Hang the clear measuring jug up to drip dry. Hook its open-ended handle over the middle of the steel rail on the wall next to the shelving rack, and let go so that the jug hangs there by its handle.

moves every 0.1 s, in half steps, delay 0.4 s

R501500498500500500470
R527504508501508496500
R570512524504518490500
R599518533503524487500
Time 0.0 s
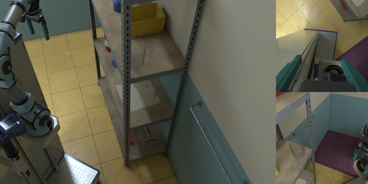C552 R382744524500600501590500456080e365709441

R604518536505526486500
R604518536505528486500
R604520533505526486500
R606520531505524486500
R606520531506524484500
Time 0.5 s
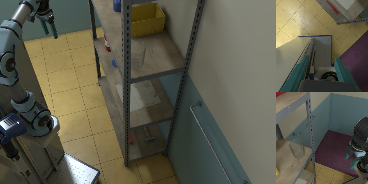C552 R395746529506600502584496446050e368709445

R604520530506526484500
R604520527505524486500
R605520529506524487500
R604520527508524488500
R605520526506522490500
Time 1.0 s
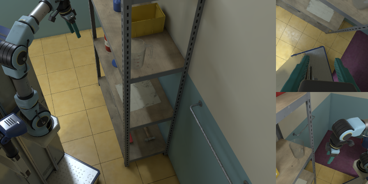C552 R426752540521598503566488425050e377708456

R604520524506522490500
R603520522505522491500
R602520520507522492500
R602522520507520495500
R605522517505520497500
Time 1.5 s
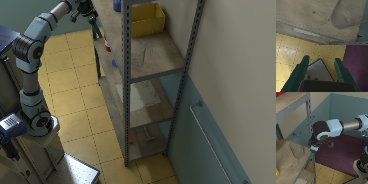C552 R455758548531595502546487412050e390710468

R597520516507518498500
R583514512506516500500
R566510507504512501500
R547508507504508501500
R527502502503506500500
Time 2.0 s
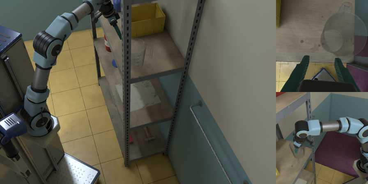C552 R483764554535594500527490404050e406717481

hold
hold
hold
hold
hold
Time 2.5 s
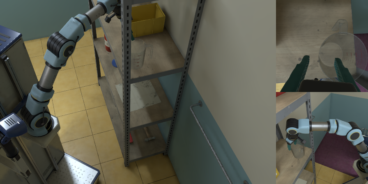C552 R497767556534594500518494402050e418725489

R498496499
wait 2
R501502498
R506526500
R511548502500498500486
R514552505
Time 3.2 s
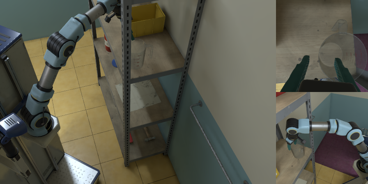C552 R497766556534594500518494402050e418725489

R513546503500500500478
R510534501
R506524500501498498500
R503512500
R500502500
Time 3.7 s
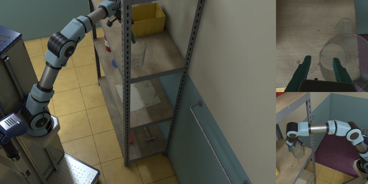C552 R499773556534594500519494402043e419725489

hold
R498498499500500500474
hold
hold
hold
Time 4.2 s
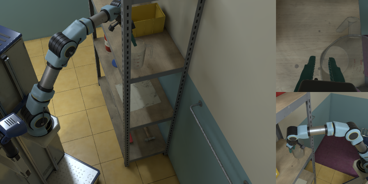C552 R501781557535594501519494402026e419726489

hold
hold
R498496499
R498486499
R498472499
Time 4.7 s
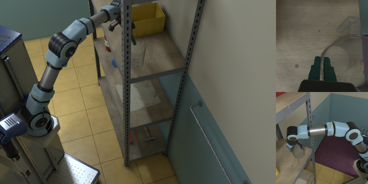C552 R501781557535594501519494402006e419726489

R500454500
R500446500
R498462499
hold
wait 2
R455494509500498500500
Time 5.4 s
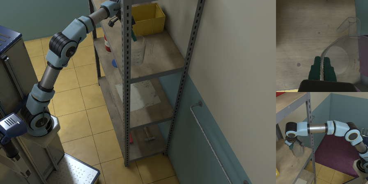C552 R501772557535594501519494402005e420726490

R410492517502496501500
R389490509502496501500
R392496490500496503500
R395494471
R401494458
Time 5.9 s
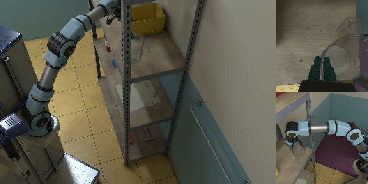C552 R494771559535594502521495402005e418725489

R403494447496500502500
R411496438496502502500
R419496429497502503500
R427498420497504503500
R447500408499506502500
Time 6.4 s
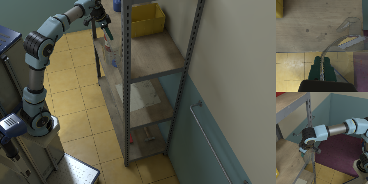C552 R466770552534594503523495403005e399714476

R469502399499506502500
R499504395499508502500
R525506399497508500500
R546508405497506500500
R562510414498504499500
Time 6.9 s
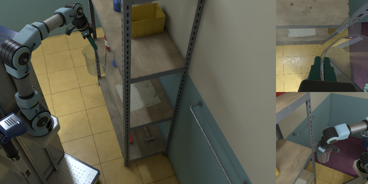C552 R448770530533595501519494402005e380708457

R573510420498504499500
R579510425
R582512431
R585512434
R585514439
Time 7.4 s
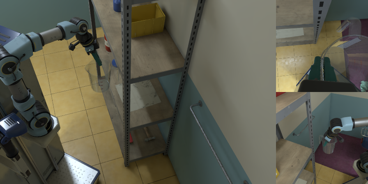C552 R459773505532595499514494401005e371708446

R588514439
R588516442
R590518443498498499500
R590520446
R590520449498498499500
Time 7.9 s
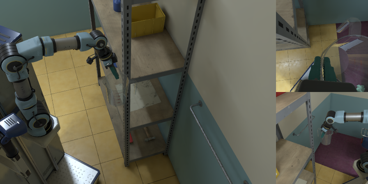C552 R482777487532595498513494401005e379708451

R592522450498498499500
R593522449500496497500
R592524450500496497500
R592524450498496499500
R592526450498494499500
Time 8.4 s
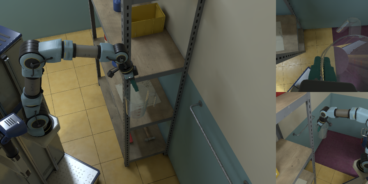C552 R507783473532595498515493401005e397710458

R590528449500494497500
R589528450501494496500
R590528452501492496500
R589528450501492493500
R587530449502492491500
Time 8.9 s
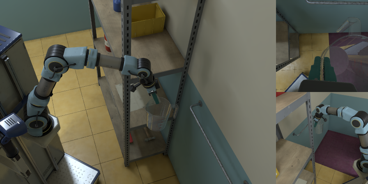C552 R530789461533594499519493402005e420718460

R587528449502492491500
R587528449502492489500
R578526457502492489500
R566522462502494489500
R549516471502494489500
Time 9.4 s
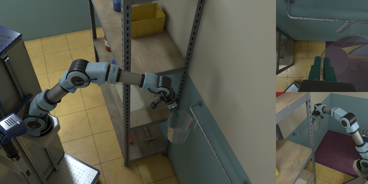C552 R558799446538593504527494404005e443732454

R534508479
R516502490501498496500
hold
hold
hold
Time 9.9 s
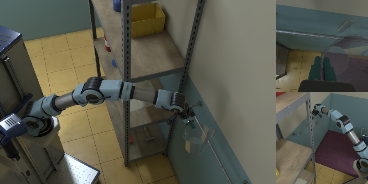C552 R576805436545589509532493406005e458749444

hold
hold
hold
R497496503
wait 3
R503524500500500497500
